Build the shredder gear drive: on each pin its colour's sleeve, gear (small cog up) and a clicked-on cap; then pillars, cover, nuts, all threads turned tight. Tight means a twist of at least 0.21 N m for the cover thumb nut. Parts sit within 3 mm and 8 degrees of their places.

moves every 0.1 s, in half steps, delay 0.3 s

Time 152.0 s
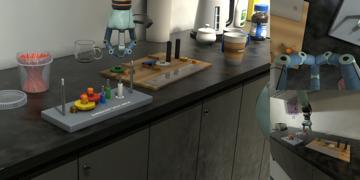C521 R492591563500600500418500443002t500491635i508504635m492505635e553471542

R518496529502532501500
R517500531502534501500i503502500
R516502528502536501500t500498500
R514504528502536501500
R515504526502536501500t500499500
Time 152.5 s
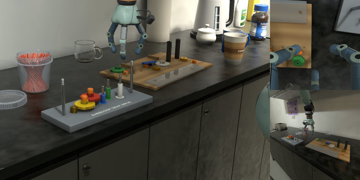C521 R496589570500600502407501463070t500457647i537522647m462522647e556469544

R514504523502536501500
R514502523504536501500
R514504523503536499500
R512504521503536499500
R512504521502534501500
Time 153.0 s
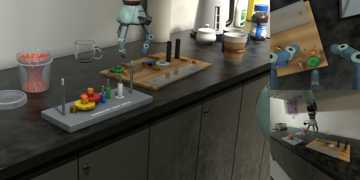C521 R499590577500600504400500497072t500456647i538522647m462522647e558469547

R512504521502534501500
R512504523503536499500
R512506523503536499500
R512506521503536499500
R512504521503536499500
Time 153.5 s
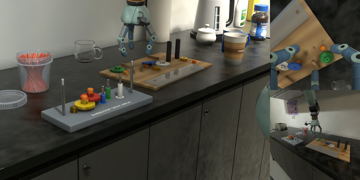C521 R503591584502600505405500531072t500456647i538522647m462522647e559469549

R510504522503536499500
R510504522503534499500
R512506523503536499500
R514506521503536499500
R512506521501534498500
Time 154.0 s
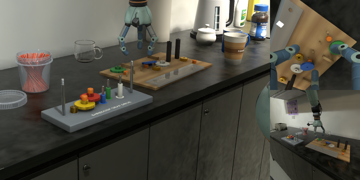C521 R506592590505600506421500561072t500456647i538522647m462522647e558471552

R512506523501534498500
R513506525503536499500
R515508526503536499500
R515510526501534498500
R514510528501534498500
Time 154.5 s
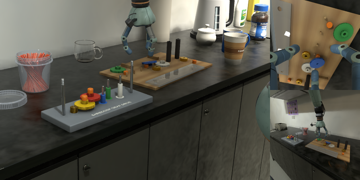C521 R510594596509599506446500584072t500456647i538522647m462522647e558473555

R514510528501532498500
R515512526501530498500
R515514526501524498500
R512516523500518500500
R510518516500510500500
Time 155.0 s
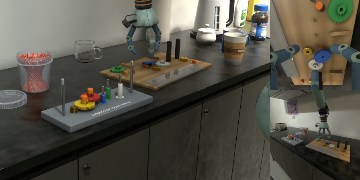C521 R514597603512599503476500597072t500456647i538522647m462522647e558477560

R505516510
R503510505
hold
hold
R500508500502502501500
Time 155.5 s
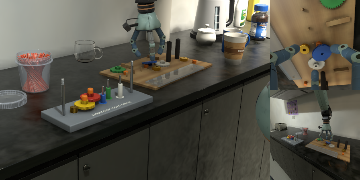C521 R517601608513599501487500599072t500456647i538522647m462522647e558480564

R500516500
R500522500502502501500
R501524498502502501500
R501520498
R500516500
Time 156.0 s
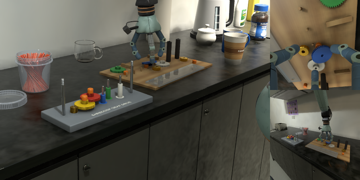C521 R517604608513599502488499599072t500456647i538522647m462522647e557481564

R500510500
R500506500
hold
hold
hold
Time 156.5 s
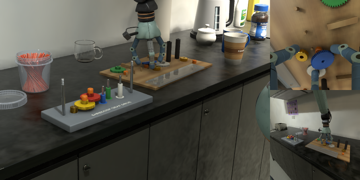C521 R517608608513599503489499599072t500456647i538522647m462522647e556484565

Ri497498501m503498501
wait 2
Ri497498501m503499501
Rm503499501
Ri497498501m503499501
Rm503498501
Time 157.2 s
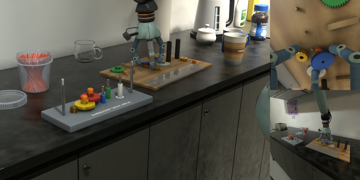C521 R517608608513599503489499599068t500456647i536521648m465520648e556484565

Ri497499501
Ri497499501m503498501
hold
Ri497499501
Rm503498501
Ri497499501
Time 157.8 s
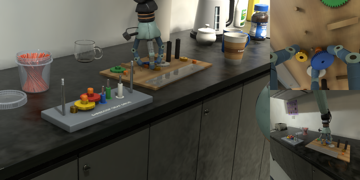C521 R517608608513599503489499599063t500456647i532519650m468518650e556484565

R500498500
R500492500i496499501
R500486500i495498500
R500480500
R500476500
R500474500
R500480500
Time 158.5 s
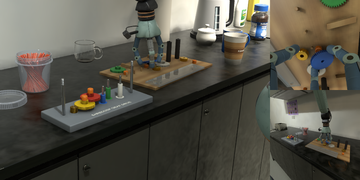C521 R517607608513599503489498599062t500456647i532518652m468517651e557483565

R500488500
hold
hold
hold
R495488496500502500500
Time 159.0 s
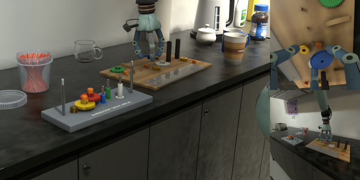C521 R517601608513599503489498599062t500456647i531518652m468517651e558480564

R486476491498504499500
R471476485492510499500
R459482478483516501500
R451486476478520503500
R450490473475524505500
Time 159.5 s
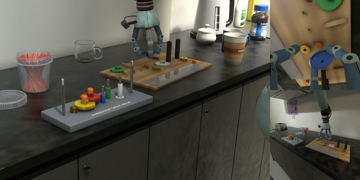C521 R515598606513599501491500600062t500456647i531518652m468517651e558479563

R452492474473526504500
R455494475473526506500
R457496478474526509500
R460498479474528509500
R460500479474528509500
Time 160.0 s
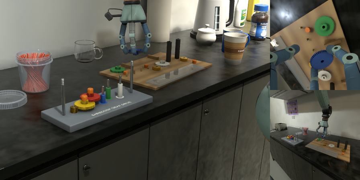C521 R501594599508597478512521597062t500456647i531517652m468517651e554486565

R462500480475526511500
R465498478477526514500
R465498478477526514500
R462500480476526516500
R462500480478526516500
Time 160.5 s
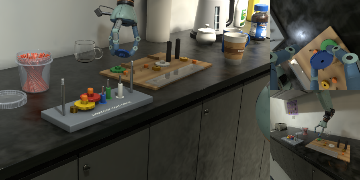C521 R490594592491589455533545583062t500456647i531517652m468517651e552494569

R463502478478528516500
R464502476478528516500
R462502475479526519500
R459504477481526521500
R456506473483526522500
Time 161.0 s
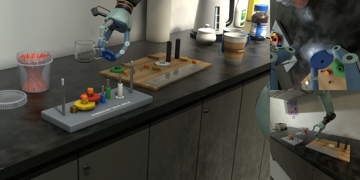C521 R479593585467575443544566561062t500456647i531517652m468517651e553496572

R455508471483526520500
R455510471486526519500
R455514471488522519500
R460520475491516516500
R466526481493512510500
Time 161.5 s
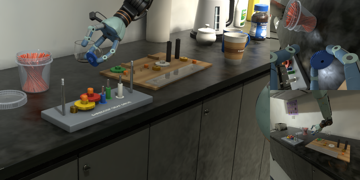C521 R466594578441557443543582538062t500456647i531517652m468517651e551498572

R477524486496508505500
R490520493
hold
R500504500
hold
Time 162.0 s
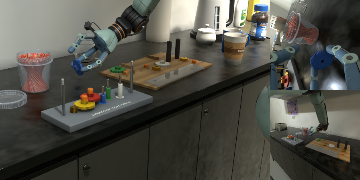C521 R457600573429547448538588527062t500456647i531517652m468517651e547504570

hold
R500506500
R500512500
R500514500
R500512500
R500508500
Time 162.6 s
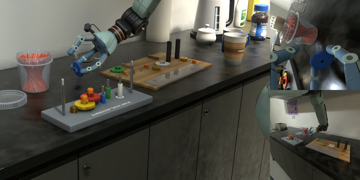C521 R457601573429547448538588527062t500456647i531517652m468517651e546505570

R500506500
hold
hold
hold
R502500501
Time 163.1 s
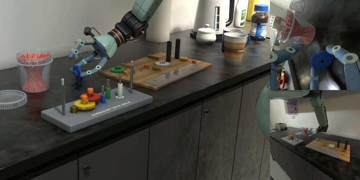C521 R457604573429547448538588527062t500456647i531517652m468517651e546507570

R505502504
R509502505
R509500505
R508500507
R508502507
R508502507
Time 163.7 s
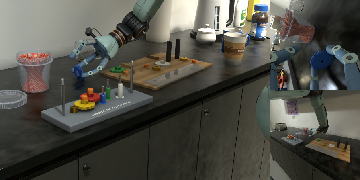C521 R458605573429547448538588527062t500456647i531517652m468517651e546507571

R508502507
R509502505
R509504505
R508504507
R508506507
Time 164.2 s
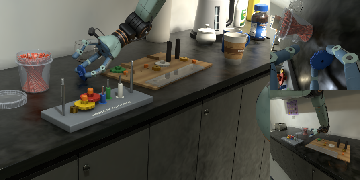C521 R460605575429547448538588527062t500456647i531517652m468517651e547507572

R506506506
R507506504
R507506504
R505508504
R505508504
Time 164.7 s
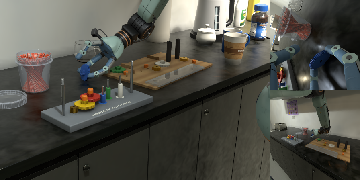C521 R463606577429547448538588527061t500456647i531516652m467516651e548508573

R503506503
R501504503
hold
R500500500
hold
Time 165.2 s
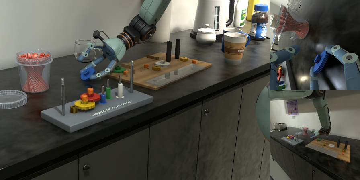C521 R464608578429547448538588527061t500456647i531516652m467516651e549509574

Ri505503500m495503500
Ri506503500m494503500
Ri506503500m494503500
Ri503502499m498502499
Ri502502499m498503499
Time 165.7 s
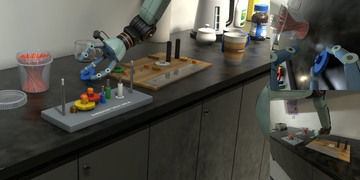C521 R464608578429547448538588527064t500456647i533518652m466518651e549509575

Ri502502499m498503499
Ri502502499m498503499
Ri502502499m498502499
Ri502502499m498502499
Ri502502499m498502499
Ri503502499m498502499
hold
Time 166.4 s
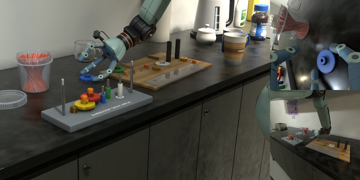C521 R464608578429547448538588527074t500456647i539522650m460523650e549509575

Ri502501499m499500499
Rm500500499
R502496501i500500499m501499499
R503492503i499499499
R508484507m502499499
R514476509i498499499m502499499
R515472511
R513472511
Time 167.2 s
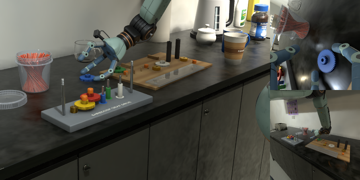C521 R465607578429547448538588527077t500456647i542524648m459524648e549508575

R510478507
R506486502
R502492501
hold
hold
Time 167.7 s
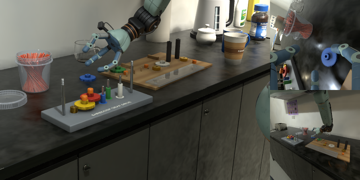C521 R468600581428547448538588527074t500456647i539523647m461523647e552503575

R498494499501498498500t500504495i495497494m505497494
R498490499504498495500t500509491i489494487m511494487
R497492497507498490500t500512487i489494487m511494487
R494500494511498485500t500512491i490494492m510494492
R492504493517496480500t500507495i491495497m509495497
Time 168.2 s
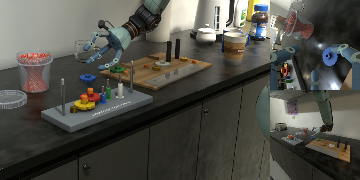C521 R468599581429547448539588528071t500457646i538522646m462522646e552501575

R491508495519496474500i492495499m508495499
R491506495521496473500t500502499
R494506494521496473500t500505500
R494506494521496473500t500506500i498499500
R493506496524496472500t500503499i498499499m501499499
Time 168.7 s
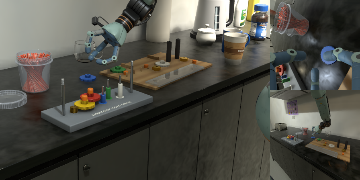C521 R467599580439564453551577539036t500472633i522513633m479512633e551496570

R493506496524496472500t500503498i495497497m505497497
R492506493523496474500t500500499i498499499m502499499
R492508493523496474500t500502499i497498498m504498498
R493508496523496474500t500500501i502501502m498501502
R493508496523494474500
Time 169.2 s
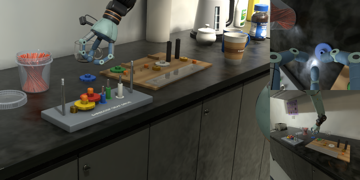C521 R466602579460585466565552555025t500478632i517510632m482510632e547493562

R494508494523496474500t500500501m497502502
R494510494522496476500
R495510496519496479500
R497510497516498482500
R497510497515498486500
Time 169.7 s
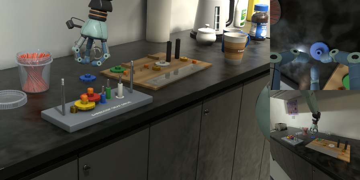C521 R464604578484597485572522566025t500479632i517510633m483510632e540496555

R497508497509498490500
R498508499506498495500
hold
R500502500500500500500
hold
